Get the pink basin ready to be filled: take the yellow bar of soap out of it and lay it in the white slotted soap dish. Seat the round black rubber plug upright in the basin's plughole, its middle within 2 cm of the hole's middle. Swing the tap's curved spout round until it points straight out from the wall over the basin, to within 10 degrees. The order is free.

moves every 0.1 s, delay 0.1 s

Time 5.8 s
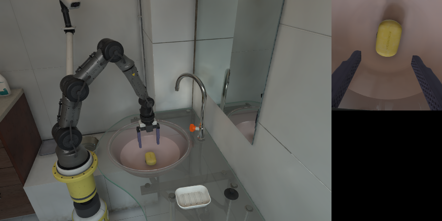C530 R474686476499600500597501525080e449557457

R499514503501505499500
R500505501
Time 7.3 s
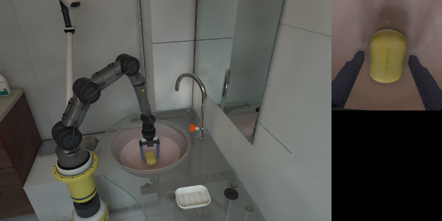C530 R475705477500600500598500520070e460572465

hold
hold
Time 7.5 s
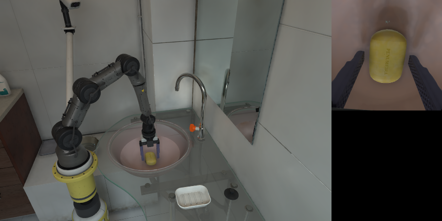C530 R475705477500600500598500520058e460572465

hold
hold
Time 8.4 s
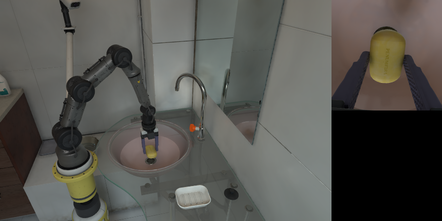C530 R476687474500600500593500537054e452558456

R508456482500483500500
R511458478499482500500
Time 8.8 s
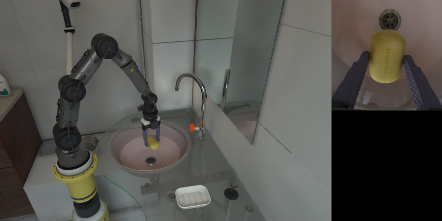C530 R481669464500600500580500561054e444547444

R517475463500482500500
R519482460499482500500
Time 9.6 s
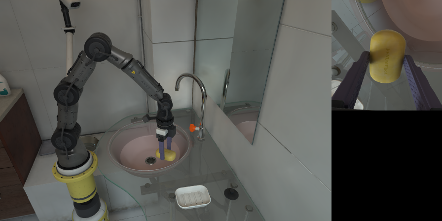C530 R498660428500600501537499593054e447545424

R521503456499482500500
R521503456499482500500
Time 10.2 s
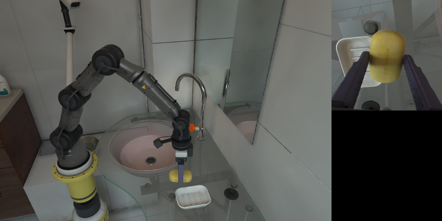C530 R512662399500600501498499600054e458552410

R514502470499488500500
R509501480500492500500
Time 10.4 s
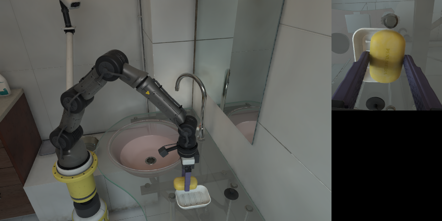C530 R515662392499600500488500599054e460554407

R505500490500496499500
hold
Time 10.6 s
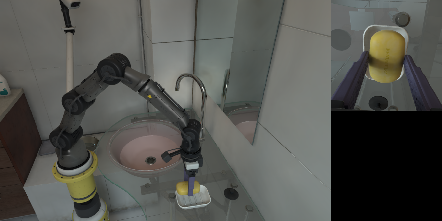C530 R516662390500600501485499599054e461555405

hold
hold
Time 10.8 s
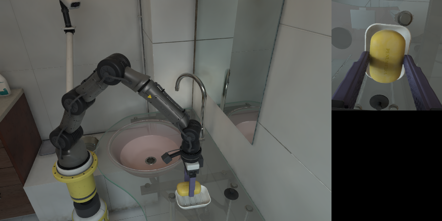C530 R516662390500600500484500599054e461555405

R505506502
R510512503
R509519502
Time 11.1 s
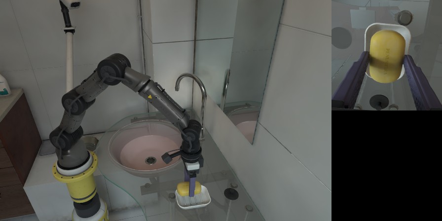C530 R518664390500600500484500599054e463557405

R506522501
R503519501
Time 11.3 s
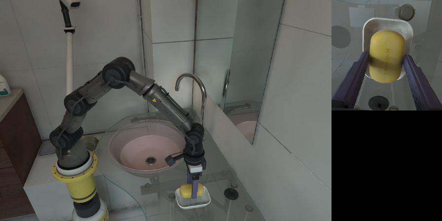C530 R520669390500600500484500599054e466560405

R501513500500500500510
R500506500500500500506
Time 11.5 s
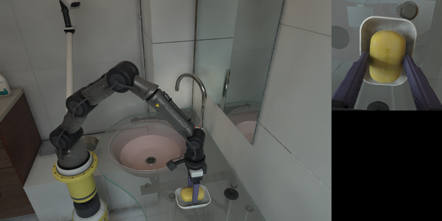C530 R520673391500600500484500599055e467562404

hold
hold
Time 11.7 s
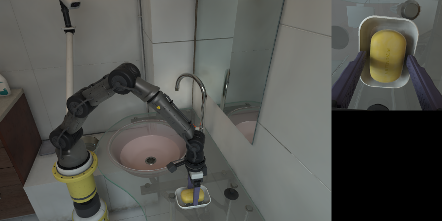C530 R520673390500600500484500599060e468562404

hold
hold
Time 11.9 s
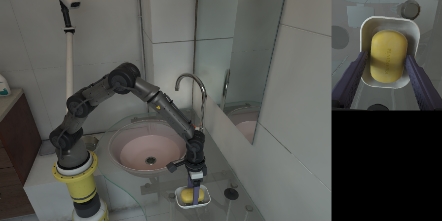C530 R520673390500600500484500599060e468562404

R500492500
R501482499
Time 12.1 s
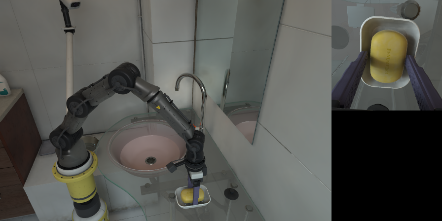C530 R520672391500600500484500599060e467561405

R507472500
R514470501500500500496
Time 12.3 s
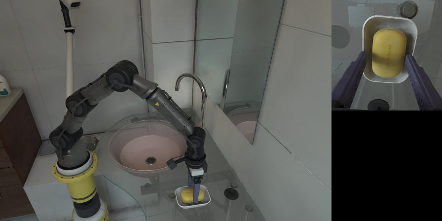C530 R521666390500600500484500599060e465559405

R528480503
R541493504500500500495
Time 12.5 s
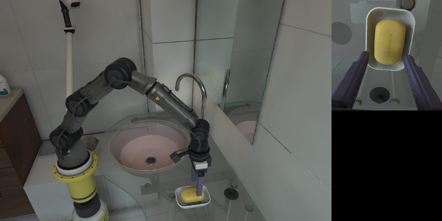C530 R527661391500600500484500599056e467560406

R547501506
R548504506500500500497
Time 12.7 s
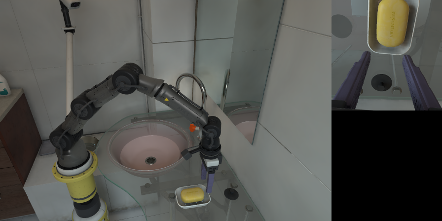C530 R537661392500600500484500599051e473566406

R546505505
R542505505
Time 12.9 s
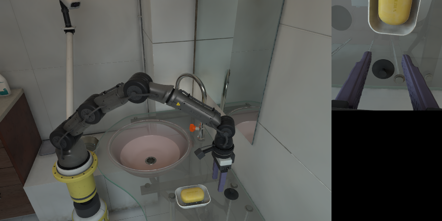C530 R547662394499600500484500599048e480575407

R531504503
R520503502
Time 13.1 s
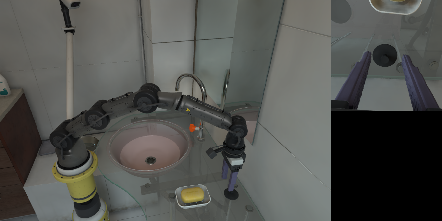C530 R555663394499600500484500599048e485583407

R510501501
hold
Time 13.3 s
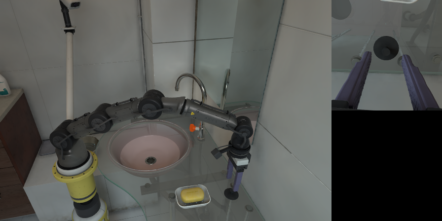C530 R557663395500600500484500599048e487586407

hold
R500500500
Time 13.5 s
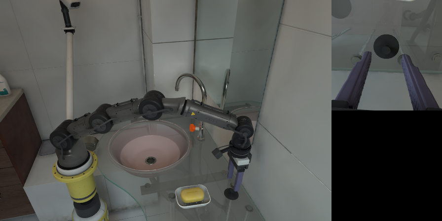C530 R557663395500600500484500599048e487586407

R501501500500500500494
R501507500
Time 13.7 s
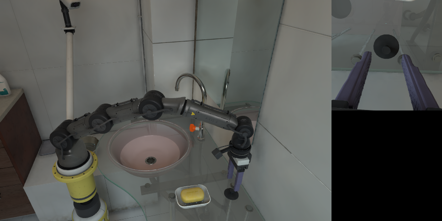C530 R557663395500600500484500599042e487587407

R501515500500500500492
R500522500
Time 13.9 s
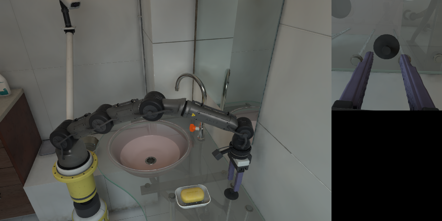C530 R557667395500600500484500599034e487588407

R500524500
R500520500
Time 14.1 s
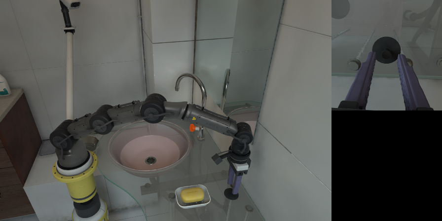C530 R557672395500600500484500599034e488590407

R500514500
R500507500
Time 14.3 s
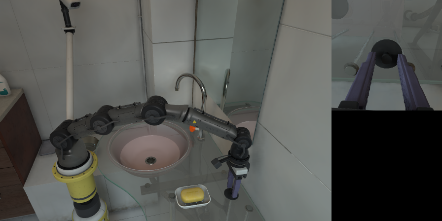C530 R557675395500600500484500599034e489592407

hold
R500500500
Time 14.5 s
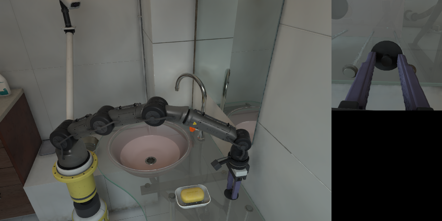C530 R557676395500600500484500599034e489592407

R500500500500500500478
hold
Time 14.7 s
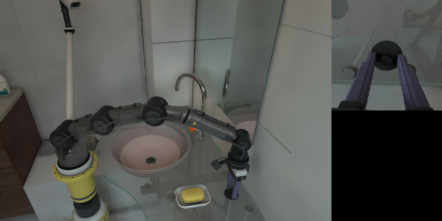C530 R557676395500600500484500599031e489592407

hold
hold
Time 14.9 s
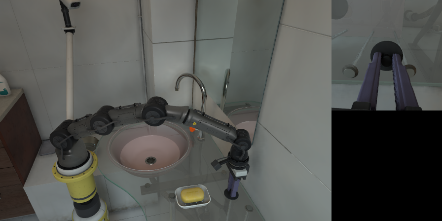C530 R557676395500600500484500599016e489592407

hold
hold
R500490501500501500497
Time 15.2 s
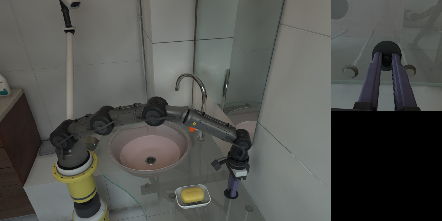C530 R557676395500600500484500599014e489592407

R498478502
R492468509500504500500
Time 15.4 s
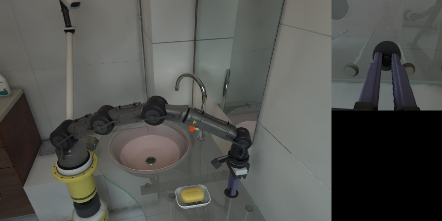C530 R557671395500600500485500599014e488589407

R484465517500508500500
R475473526500509500500
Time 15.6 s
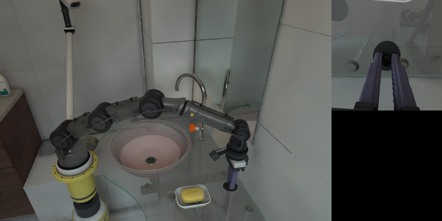C530 R554663399500600500491500600013e484581409

R467485533500509500500
R463495537500509500500
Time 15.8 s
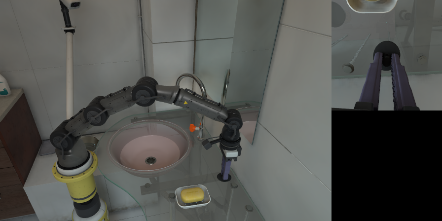C530 R547660406500600500498500600013e479571413

R463499537500510501500
R463501537500510501500
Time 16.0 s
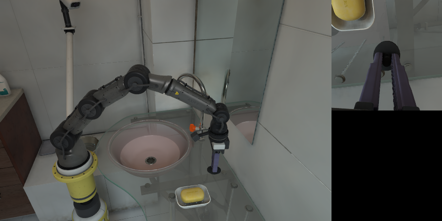C530 R538660414500600500505500600013e473565418

R463501537500509500500
R462501537500509500500
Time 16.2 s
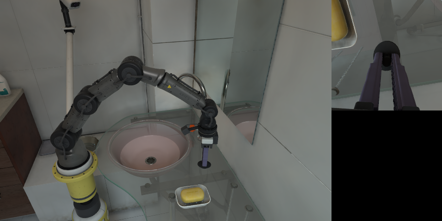C530 R530660422501600500513500599013e467559422

R463501538501509501500
R463501538501509501500
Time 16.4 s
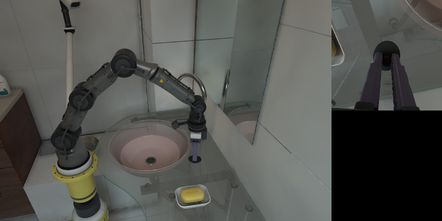C530 R522660431500600500519500598013e462555426

R463501537500510500500
R463502537500510500500
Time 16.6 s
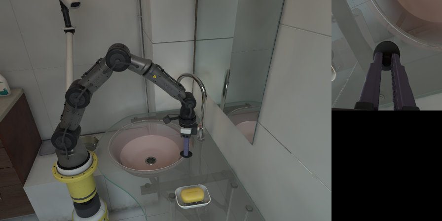C530 R513661439501600500527500596013e457552430

R463502537501509501500e482487517
R463502537501509501500
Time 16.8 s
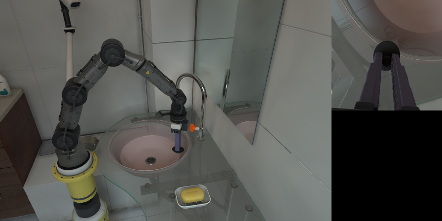C530 R505661447500600500534500594013e453549434

R463503538500509500500
R464507537500510500500
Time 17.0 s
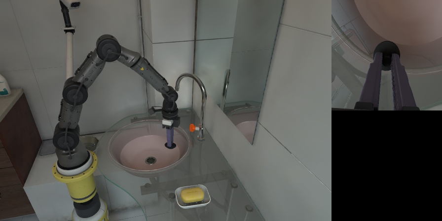C530 R497662455501600499540500592013e448547438

R465513535501510501500
R467521533501509501500
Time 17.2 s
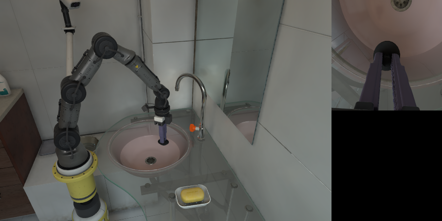C530 R489665463500600500547500588013e446547442

R470528531500509500500
R474534526500509500500
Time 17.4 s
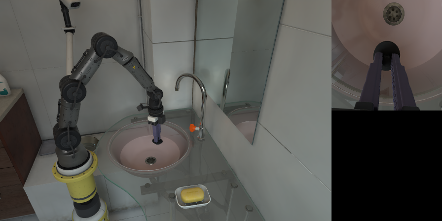C530 R482671470500600499553500585013e445549448

R479535521501508501500
R486528514501506501500
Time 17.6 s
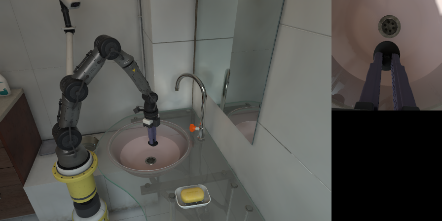C530 R477679475500600499558501581013e447553453

R492519508501504500500
R496510504
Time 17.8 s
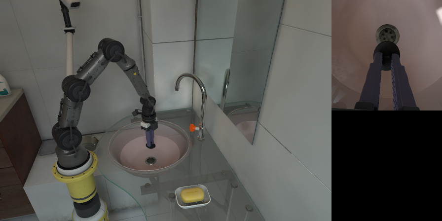C530 R475683476500600500561500579013e449556456

R499503502500501500500
hold
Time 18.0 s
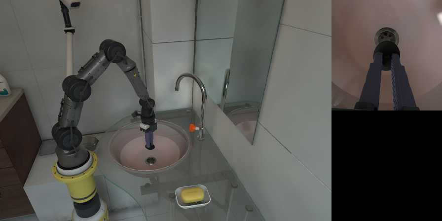C530 R475684477500600500561500579013e449556457

hold
R500507500
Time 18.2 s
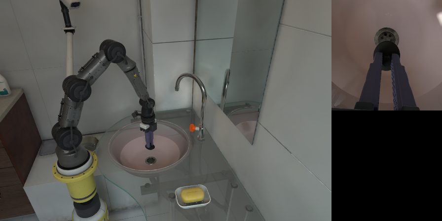C530 R475684477500600500562500579013e449556457

R500516500
R499526500
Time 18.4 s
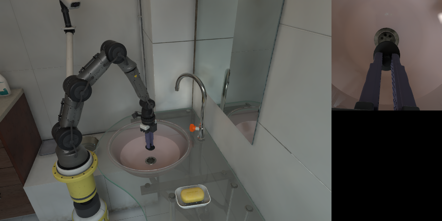C530 R475687477500600500562501579013e451559458

R499531500
R499533500
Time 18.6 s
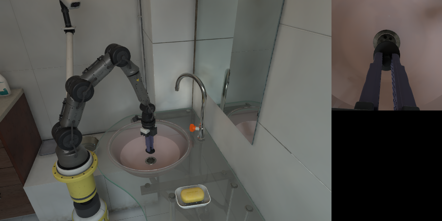C530 R475694477499600500562501579013e454563461

R500530501
R500524500
